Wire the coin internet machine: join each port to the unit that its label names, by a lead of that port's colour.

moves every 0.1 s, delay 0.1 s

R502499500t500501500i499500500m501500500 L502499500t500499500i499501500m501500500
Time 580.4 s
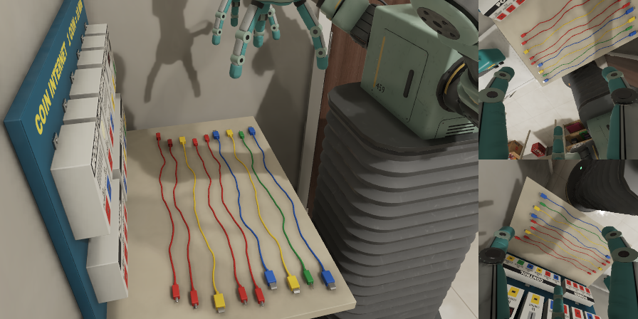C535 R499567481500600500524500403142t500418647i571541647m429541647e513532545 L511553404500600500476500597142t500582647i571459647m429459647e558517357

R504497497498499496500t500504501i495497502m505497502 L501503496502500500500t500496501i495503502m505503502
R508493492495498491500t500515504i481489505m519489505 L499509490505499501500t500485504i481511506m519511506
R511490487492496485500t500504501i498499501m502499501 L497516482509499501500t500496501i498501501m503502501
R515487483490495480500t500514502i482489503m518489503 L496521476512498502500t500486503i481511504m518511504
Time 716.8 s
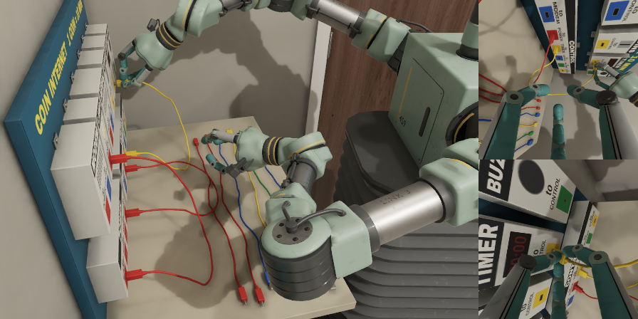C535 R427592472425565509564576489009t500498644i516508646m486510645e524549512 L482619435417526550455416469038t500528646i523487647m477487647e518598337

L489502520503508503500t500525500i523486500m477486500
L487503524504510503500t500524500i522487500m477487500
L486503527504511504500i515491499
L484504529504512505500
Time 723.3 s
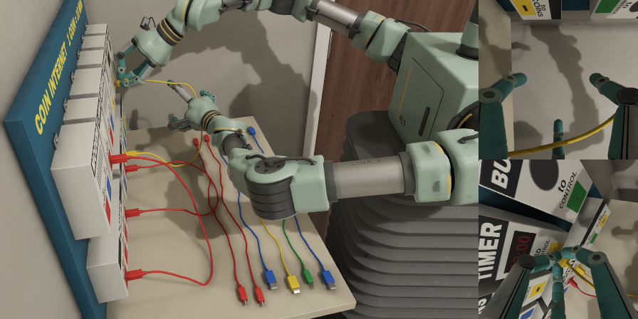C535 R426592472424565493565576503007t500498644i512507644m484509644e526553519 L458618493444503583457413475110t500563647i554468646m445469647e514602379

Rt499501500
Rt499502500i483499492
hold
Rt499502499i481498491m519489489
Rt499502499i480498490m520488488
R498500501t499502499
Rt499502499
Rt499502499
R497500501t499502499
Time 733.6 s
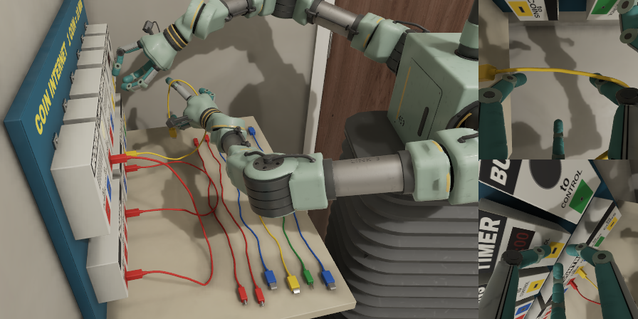C535 R426593472419556485556582507029t500478646i520512647m480511647e529557525 L458616493445503583457413475110t500563647i554468646m445469647e513601379

hold
Rt500492503
hold
hold
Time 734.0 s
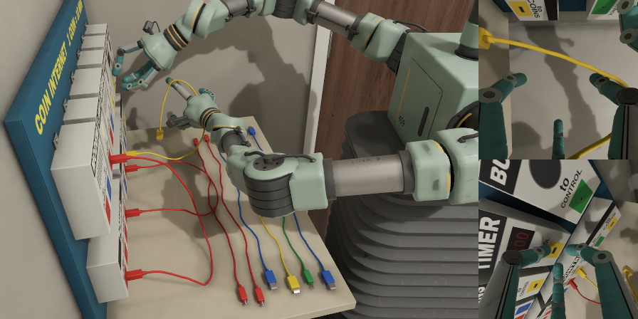C535 R426593472419556485556582507030t500478646i520512647m480511647e529557525 L458616493445503583457413475110t500563647i554468646m445469647e513601379

hold
Rt500491503
hold
hold
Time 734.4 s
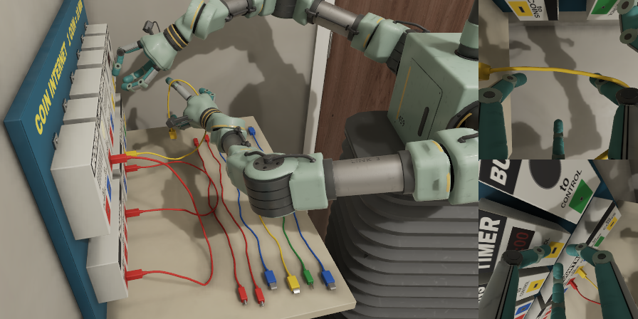C535 R426593472419556485556582507030t500478646i520512647m480511647e529557525 L458616493445503583457413475110t500563647i554468646m445469647e513601379

hold
hold
hold
Rt500490502
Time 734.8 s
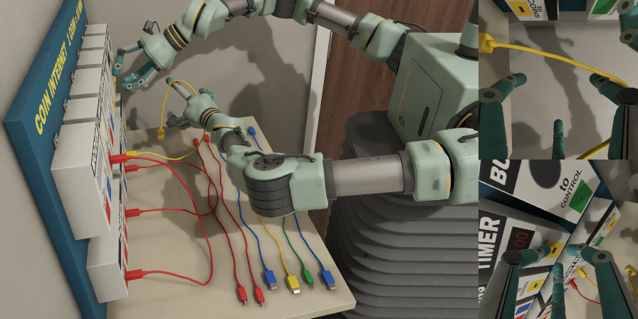C535 R426593472419556485556582507030t500478647i520512647m480511647e529557525 L458616493445503583457413475110t500563647i554468646m445469647e513601379

hold
hold
hold
hold
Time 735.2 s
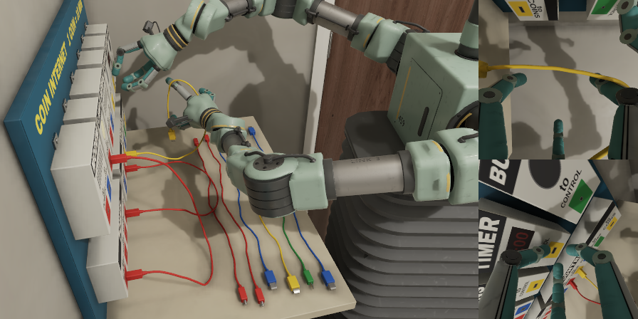C535 R426593472419557485556582507030t500477646i520512647m480511647e529557525 L458616493445503583457413475110t500563647i554468646m445469647e513601379

Rt500491503
hold
hold
hold
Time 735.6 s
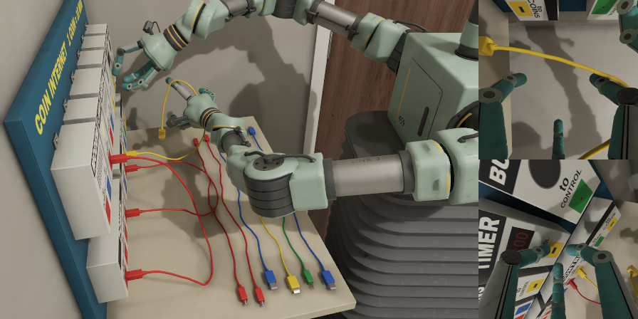C535 R426593472419557485556582507030t500477646i520512647m480511647e529557525 L458616493445503583457413475110t500563647i554468646m445469647e513601379

hold
Rt500491504
hold
hold
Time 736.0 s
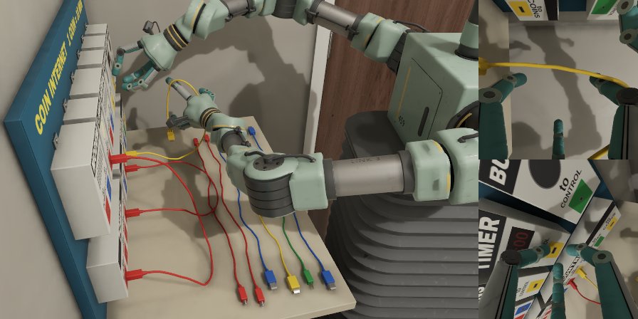C535 R426593472419557485556582507030t500477646i520512647m480511647e529557525 L458616493445503583457413475110t500563647i554468646m445469647e513601379

Rt500490503
hold
hold
hold
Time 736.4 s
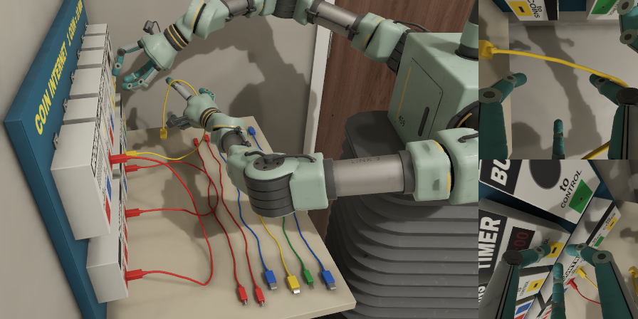C535 R426593472419556485556583507030t500477647i520512647m480511647e529557525 L458616493445503583457413475110t500563647i554468646m445469647e513601379

Rt500491502
hold
hold
hold
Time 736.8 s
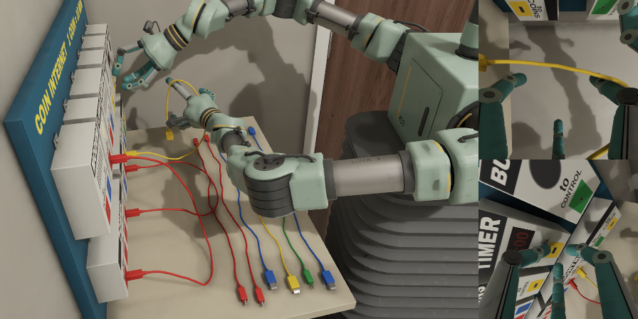C535 R426593472419556485556583507030t500478646i520512647m480511647e529557525 L458616493445503583457413475110t500563647i554468646m445469647e513601379

hold
hold
hold
Rt500491502
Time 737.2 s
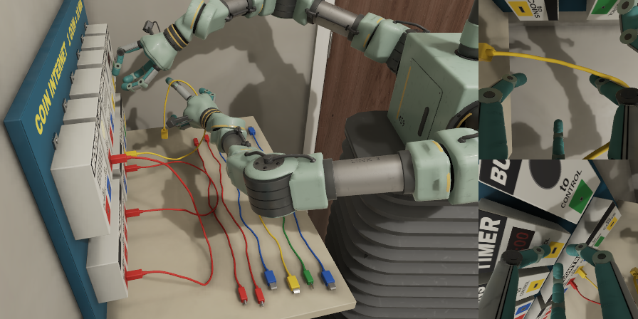C535 R426593472419556485556582507030t500477646i520512647m480511647e529557525 L458616493445503583457413475110t500563647i554468646m445469647e513601379

hold
hold
hold
hold
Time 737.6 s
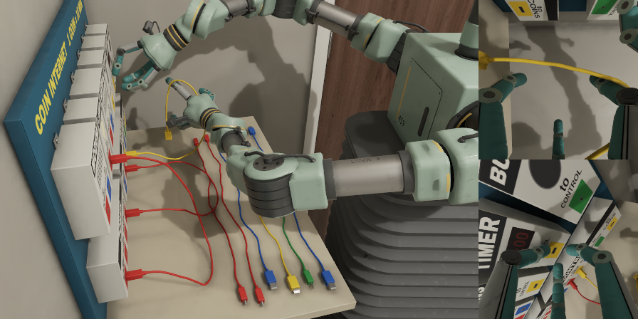C535 R426593472419556485556582507030t500477646i520512647m480511647e529557525 L458616493445503583457413475110t500563647i554468646m445469647e513601379

hold
Rt500492503
hold
hold
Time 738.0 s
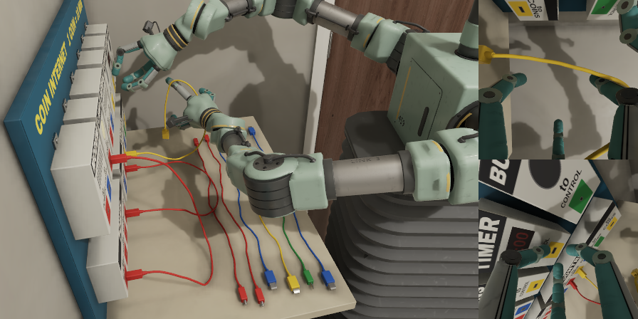C535 R426593472419557485556582507030t500477646i520512647m480511647e529557525 L458616493445503583457413475110t500563647i554468646m445469647e513601379

hold
hold
hold
Rt500492503
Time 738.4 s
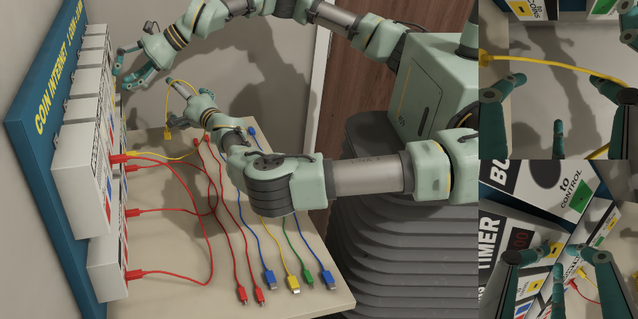C535 R426593472419556485556582507030t500477646i520512647m480511647e529557525 L458616493445503583457413475110t500563647i554468646m445469647e513601379

hold
hold
hold
hold
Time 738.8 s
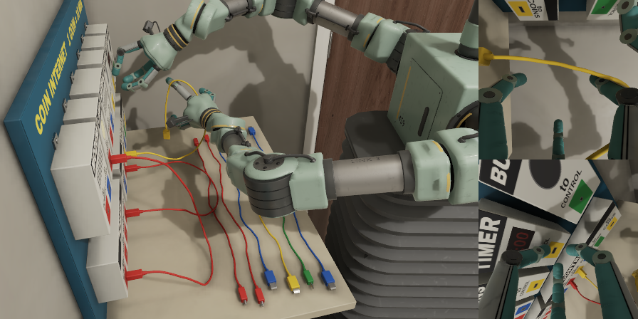C535 R426593472419556485556582507030t500477646i520512647m480511647e529557525 L458616493445503583457413475110t500563647i554468646m445469647e513601379

Rt500492503
hold
hold
hold
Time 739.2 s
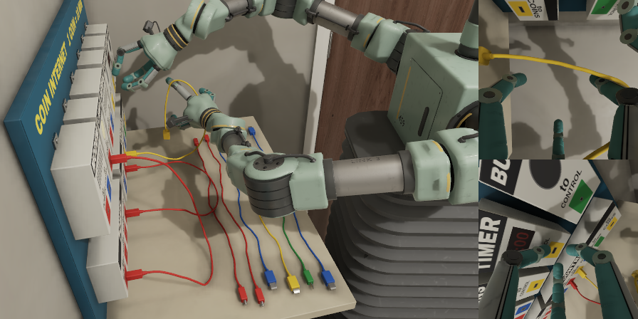C535 R426593472419556485556583507030t500478647i520512647m480511647e529557525 L458616493445503583457413475110t500563647i554468646m445469647e513601379

Rt500492502
hold
hold
hold
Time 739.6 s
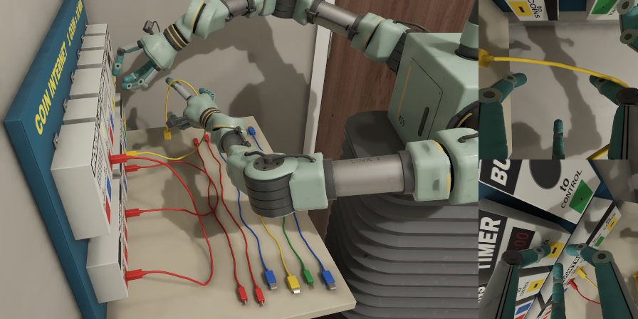C535 R426593472419556485556583507030t500478646i520512647m480511647e529557525 L458616493445503583457413475110t500563647i554468646m445469647e513601379

hold
R511498501 L500507498
R521498504 L498516498499500499500
R530498510e516496521 L496525498
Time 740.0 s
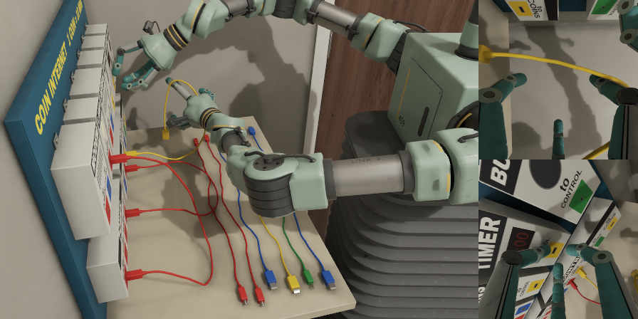C535 R426593472419556485556582507030t500477647i520512647m480511647e529557526 L457617493445503583457413475110t500563647i554468646m445469647e513601379

R532499517t500502500 L496527498
R527498525t500506498 L496529498
R519498531 L497528497499500500500
R513499535500500500500 L501527497498499499500
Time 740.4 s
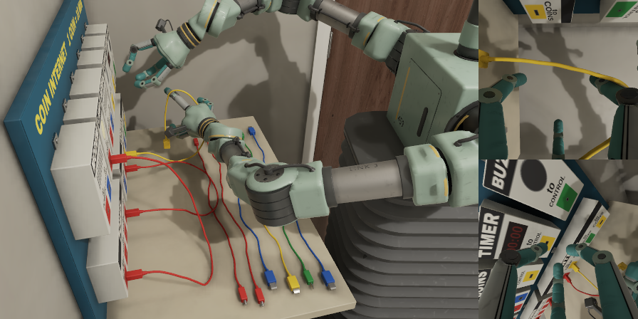C535 R434593476419556485556583506033t500473648i520512647m480511647e534556533 L456625493445504583456414475110t500563647i554468646m445469647e515608380

R509499537t500502500 L508525497496499497500
R508499535t500501500 L517521498494499496500
R507498530 L523517498492499495500
R506498521 L527514497489498493500
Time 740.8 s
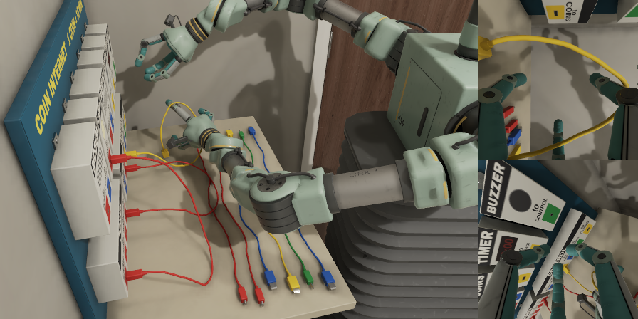C535 R437593487419556485556583506030t500477647i520512647m480511647e540558540 L457633492444508583454414478110t500563647i554468646m445469647e516612380

L529512495487497491500
L529510493484496488500
L529508491481495486500
L529507490479495485500
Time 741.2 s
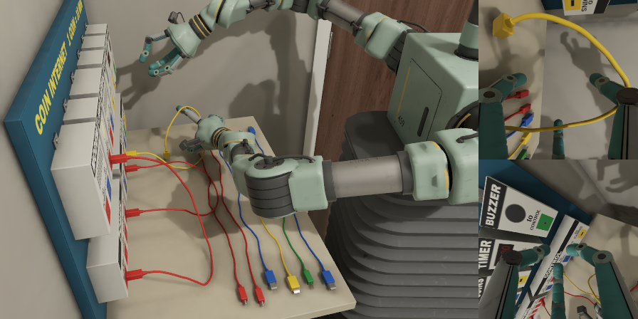C535 R439593493419556485556583506030t500477647i520512647m480511647e543559544 L465638492444522580448416486110t500563647i554468646m445469647e513601380

L530506489478495484500
L529506488478495483500
L527504488478494483500e510430535
L524502488479494483500e514436535
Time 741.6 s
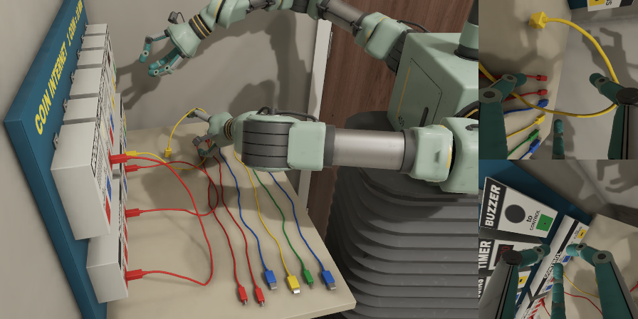C535 R438593493419556485556583506030t500477647i520512647m480511647e543559544 L473641489446546570436423500110t500563647i554468646m445469647e512580386

L523499488479493483500e517444535
L521498489481494483500e519451533
L519497490482494484500e518462530
L515497493e514474522
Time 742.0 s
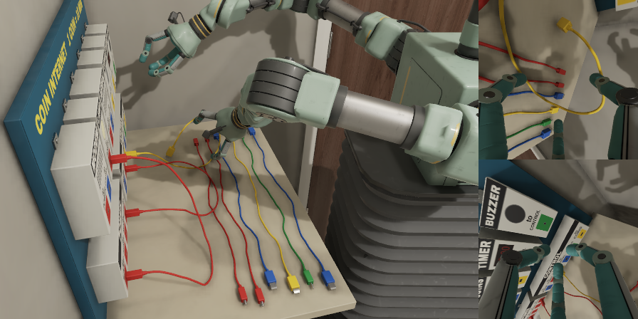C535 R438593493419556485556583506030t500477647i520512647m480511647e543559544 L480642486451568554423437511110t500563647i554468646m445469647e516562395

Le509486514
L505498497497499497500
hold
hold
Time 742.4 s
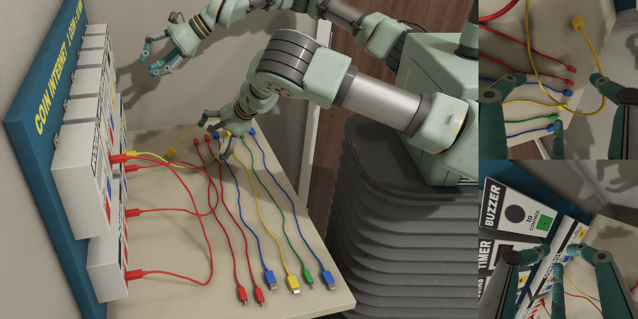C535 R439593493419556485556583506030t500477647i520512647m480511647e543559543 L484642484457578545417446514110t500563647i554468646m445469647e519555400

hold
hold
hold
hold
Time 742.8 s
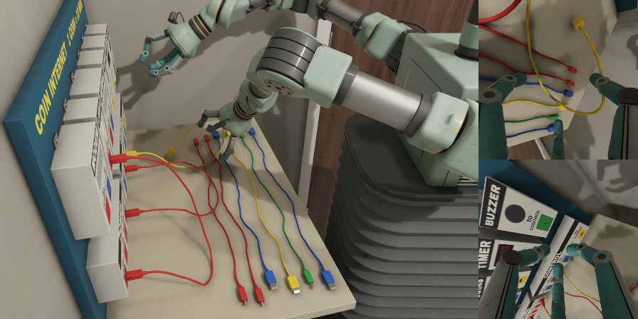C535 R438593493419556485556583506030t500477647i520512647m480511647e543559543 L483642484457579545417446515110t500563647i554468646m445469647e520555401

L507496492497500497500e499499498
L511494486493500493500e498497492
L515491480490500491500e496497487
L516489478490500490500e495499485
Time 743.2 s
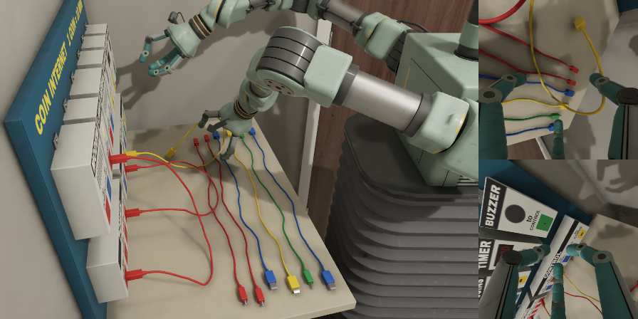C535 R438593493419556485556583506030t500477647i520512647m480511647e543559544 L484642483459580543416449516110t500563647i554468646m445469647e520554400

L517485479492500492500e496495484
L515481480494500494500
L513478482
L511476483
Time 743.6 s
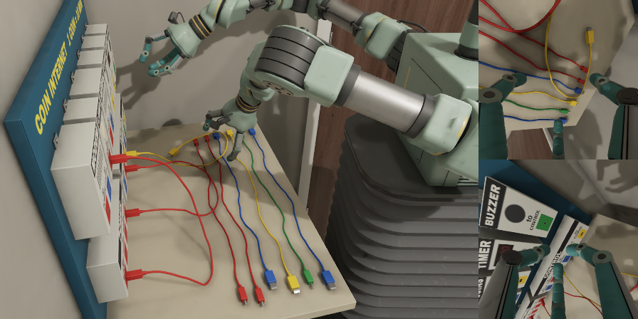C535 R438593493419556485556583506030t500477647i520512647m480511647e543559544 L489638477466587535411458520110t500563647i554468646m445469647e519552395

L511477483
L510476483
L510477483
L509478484501500501500
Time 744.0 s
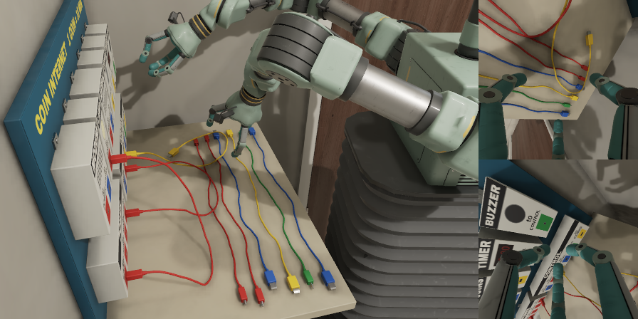C535 R439593493419556485556583506030t500477647i520512647m480511647e543559544 L492632472467588534411459520110t500563647i554468646m445469647e520546390

L508481481503498504500
L506483478507496508500
L506485471510494512500
L506485467513493515500
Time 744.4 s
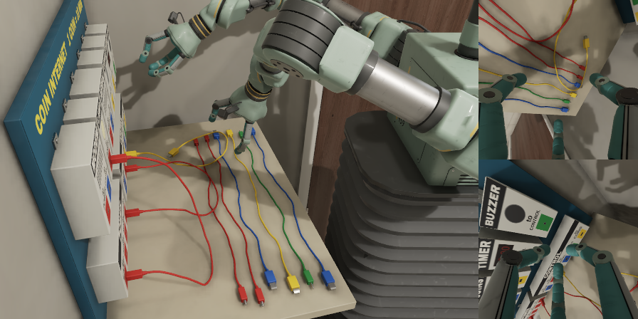C535 R438593493419556485556583506030t500477647i520512647m480511647e543559544 L494626467464587535412456518110t500563647i554468646m445469647e521540385

L506485465514492516500
L506484466515492516500
L506484469515493515500
L505486472514493514500
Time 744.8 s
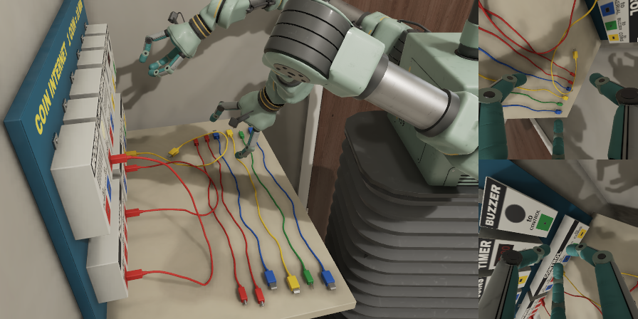C535 R439593493419556485556583506030t500477647i520512647m480511647e543559544 L495622457449575542419441505110t500563647i554468646m445469647e521538374

L504488477512494512500
L504490481510495510500
L503492487507497507500
hold
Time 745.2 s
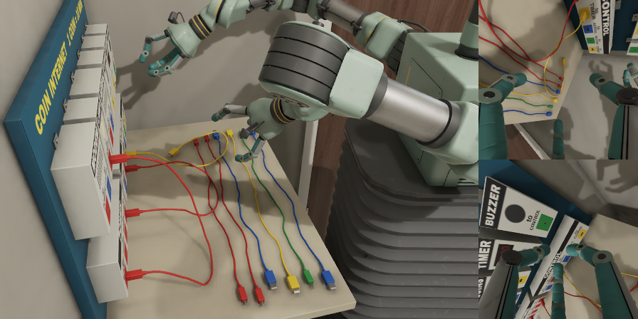C535 R438593493419556485556583506030t500477647i520512647m480511647e543559544 L495618450437561547428431492110t500563647i554468646m445469647e518542365

hold
hold
hold
hold
R510507495501500500500t500503499i497498499m503498499
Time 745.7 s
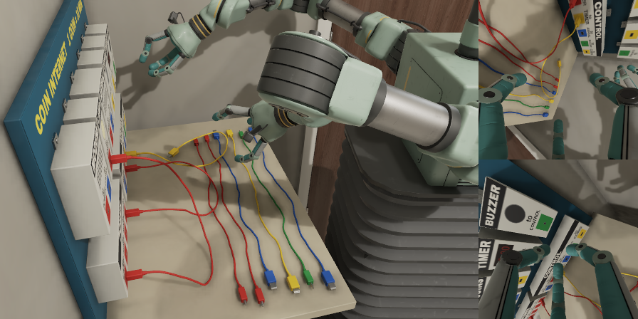C535 R438593493419556485556583506030t500477647i520512647m480511647e543559544 L496617448434557549430429489110t500563647i554468646m445469647e518544363

R518519490502500499500t500506498i493496497m507496497
R522538485502501500500t500501500i499500500m500500501
R521553481502500502500t500498501m498501501
R517565480501496503500
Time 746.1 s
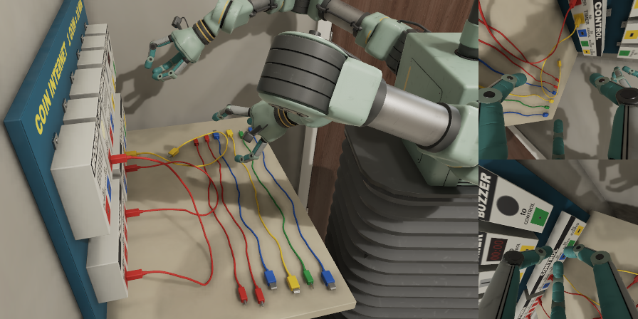C535 R442598491419557486556582507021t500481645i516509645m484509645e544560545 L496617448434557549430429489110t500563647i554468646m445469647e518544363

R513571480501491503500i502501501
R510573484501485501500
R509572489501480498500
R511563497502478494500e500515501
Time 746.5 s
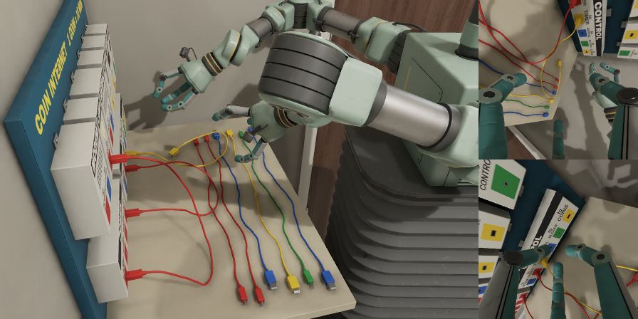C535 R446618486418555482554584512028t500478647i519511647m481511647e543572546 L495617448434557549430429489110t500563647i554468646m445469647e518544363

R515553504504479491500e499497499
R520538511505483489500
R524527515506487489500
R523520515505491490500e502483500
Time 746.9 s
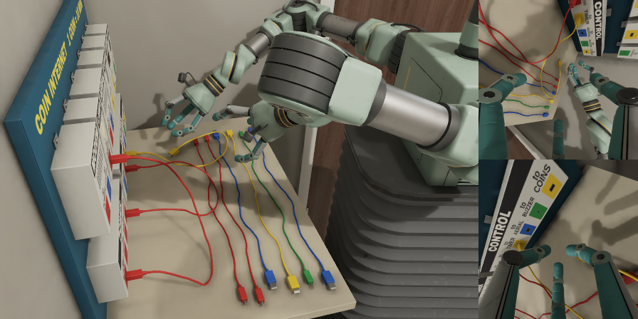C535 R450636485428562467556579526028t500478647i519511647m481511647e543575547 L496617448434557549430429489110t500563647i554468646m445469647e518544363

R521518513504494491500e503491501
R514514508e502498501
Re499500499
hold
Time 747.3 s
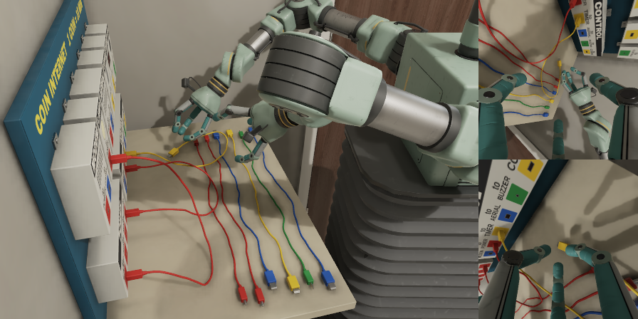C535 R456643490438570465561572534028t500478647i519511647m481511647e545571548 L496617448434557549430429489110t500563647i554468646m445469647e518544363

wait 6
R502499498
hold
hold
hold
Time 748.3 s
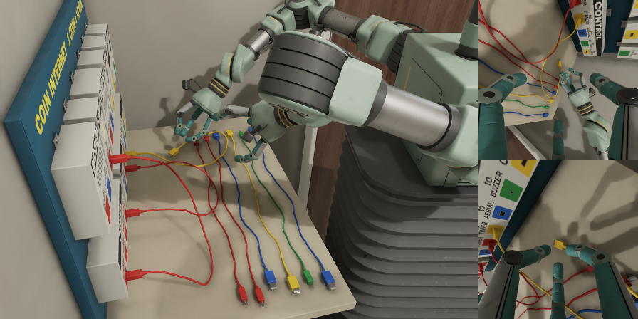C535 R457644490439571464561571535028t500478647i519511647m481511647e545571548 L496617448434557549430429489110t500563647i554468646m445469647e518544363

hold
R496506495
R490514492501499500500
R485522489
R483524488
R486522489
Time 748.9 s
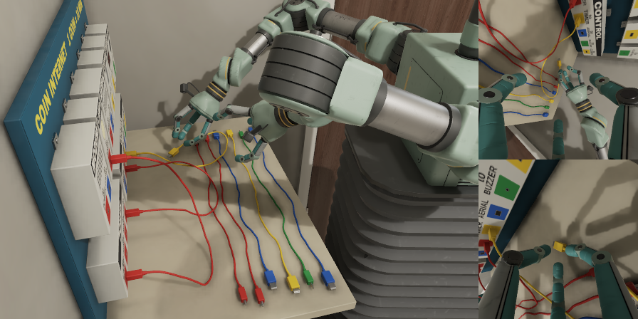C535 R454647489439571464561571536028t500478647i519511647m481511647e542573545 L496617448434557549430429489110t500563647i554468646m445469647e518544363

R489515491
R494509494
Rt500504500i496498500m504498500
R500503498t500505500i496497500
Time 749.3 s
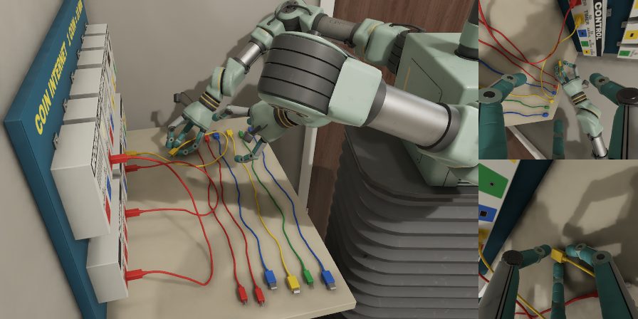C535 R450654486439571464561570536028t500478647i519511647m481511647e538577541 L495617448434557549430429489110t500563647i554468646m445469647e518544363

R501504498t500505500i496498500m504498500
R501504499t500505500i500501500m500501500
Rt500505500i500502500
Rt500505500i500502500m500502500
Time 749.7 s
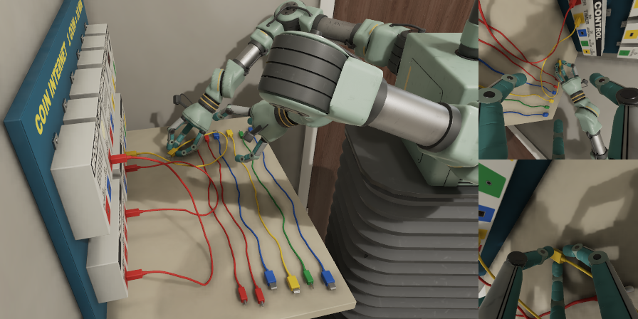C535 R450654486439571464561571536019t500484647i516507647m484507646e537577541 L496617448434557549430429489110t500563647i554468646m445469647e518544363

Rt500505500
Rt500505500
Rt500502500
Rt500504497i494499498m506499498
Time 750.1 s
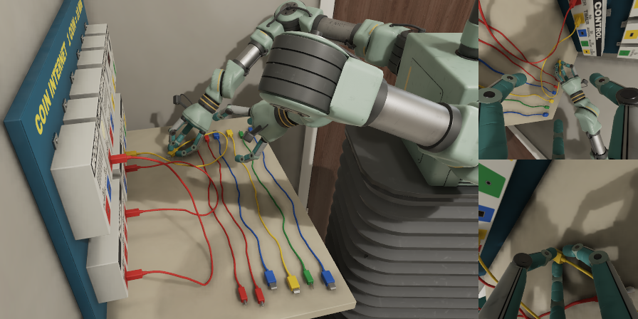C535 R450654486439571464561571536015t500489647i516507646m483507646e537577541 L496617448434557549430429489110t500563647i554468646m445469647e518544363

Rt500507495i489496495m511496495
Rt500510494i486494493m514494493
hold
Rt500508496
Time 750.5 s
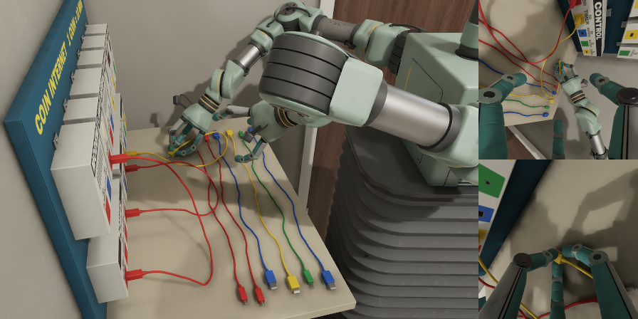C535 R450655486439571464561571536012t500491645i515507645m485507645e537578541 L496617448434557549430429489110t500563647i554468646m445469647e518544363

Ri487495494
hold
R499497500500505500500m513496494
R495493502500511500500
R490492504500518500500
R486492506500523500500
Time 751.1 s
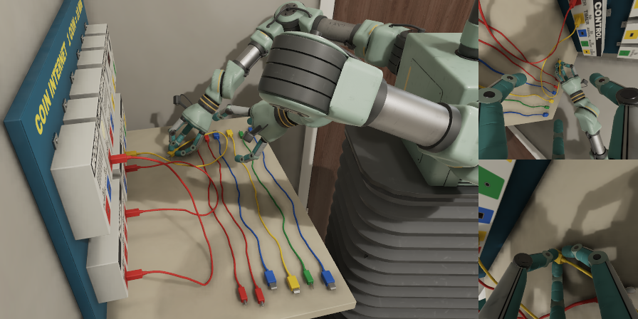C535 R449654486438571466562571534012t500492645i515507645m485507645e537579541 L496617448434557549430429489110t500563647i554468646m445469647e518544363

R485494506500525500500t500506497i486495493m514495493
R484495506500527501500
R484497507500527501500
R483498508500528501500t500505497
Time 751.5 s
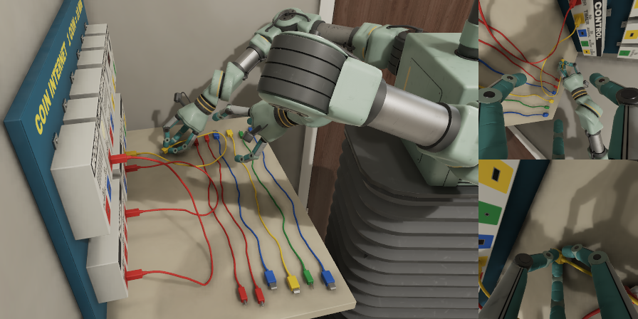C535 R444653489432571482569570518011t500493645i515507646m485507645e536583539 L496617448434557549430429489110t500563647i554468646m445469647e518544363

R483499507500527501500
R483499507500527500500
R484501506500525500500i485495493
R486502506500523500500t500504498i489496495m511497495
